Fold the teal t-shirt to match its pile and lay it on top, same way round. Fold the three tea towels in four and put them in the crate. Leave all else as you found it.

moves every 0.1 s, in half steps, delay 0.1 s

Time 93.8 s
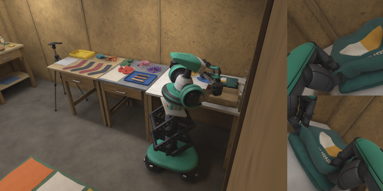C532 R674772741540590517589457518004t513531624i521549625m506551627r488548622l472560609e643735642 L689771774536590473414543528002t520466625i522448626m503449625r488453622l472451609e569737783

R493496504t502478500i500535501m498530500r499536500l500525500 L493496504t495525499i500471500m501468501r499463501l500467501
R493496501500498500500t501472500i499529499m499531498r500527499l501517500 L494494503t497529499i499469499r500474499l503474499
R493496501t500479500i499517498m500516497r502513498l502509499 L494496503501502501500i499478497m500486499r502488498l503484497
R496496501500498500500t500492499i499508498m500507498r501507499l501505499 L494496503t500508499m500493499r501494498l502492498
R496494501t500499500i500504500 L493496504i500497499
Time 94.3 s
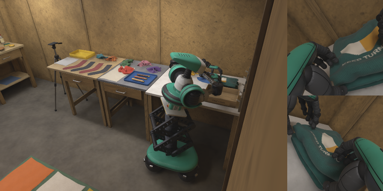C532 R672771742539590518588458520060t515508624i521582625m504585625r487582622l472585610e643735643 L688770775535590474414542529061t515493624i521416626m504417626r487418622l472415610e569734783

R494496503 L493496504
R493496501500498500500 L494494503
R493496501 L493496501t500499501
R496494501500498500500 L494494503
R493482501500496503500 L494484503500500503500
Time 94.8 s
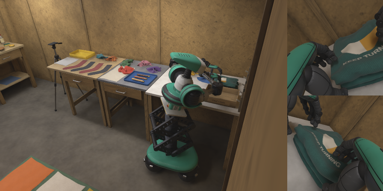C532 R671770742539590518588458521062t515508624i521586626m504586625r487586622l472588609e643735643 L686769776535590474414542529063t515492624i521415625m504414625r487414621l473412609e567730783

R492468500499494504500 L496470501501500504500
R490452496500492506500 L494452503503500506500
R487442493499492507500e510470487 L493440504503500506500
R489438492497492506500e510456487 L490438504501498507500
R491440492497494503500e507446487 L486442506503498506500
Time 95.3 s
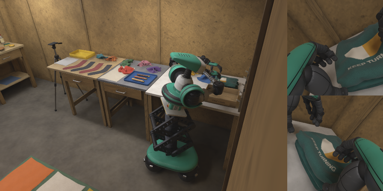C532 R669760741533592519589462526062t515508624i521586626m504586625r487586622l472588609e645729640 L685759776531592475412538530062t515492625i521415625m504414625r487414621l473412609e567728783

R493444490497494503500e504444490 L480446506503498506500
R493444487497496503500e503442483 L477446506504498504500
R494446486496496501500e500444486 L470448504504494504500
R494450486496496501500e499446484 L465450504503492503500
R497452486496496501500e497448483 L460450506503490503500
